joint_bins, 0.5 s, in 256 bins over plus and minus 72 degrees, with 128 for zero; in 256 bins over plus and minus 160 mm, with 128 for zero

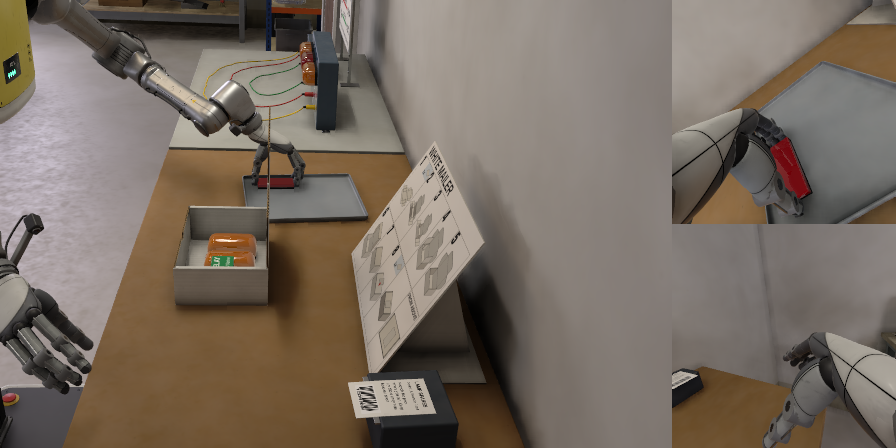R joints -45 49 -9 128 -45 -62 149, 333 -536 156, 74 -12 -67, 12 -95 30, 104, tips 9 -10 133, 25 112 135, 7 113 135, -11 113 131. L joints 19 54 -48 104 17 -56 63, 599 347 20, 0 0 -100, -100 -8 0, 85, tips 10 1 135, 25 -99 136, 7 -101 135, -11 -98 131. Torso joints 817. Base. Camera 576 -1359 779, 9 89 -46, 100 -8 5

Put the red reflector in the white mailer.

128 128 128 128 128 128 128 255 128 128 128 128 128 128 128 128 128 128 128 128 129 132 130 136 132 122 128 172 127 128 128 128 128 128 128 128 128 128 128 128 128 128 128 128
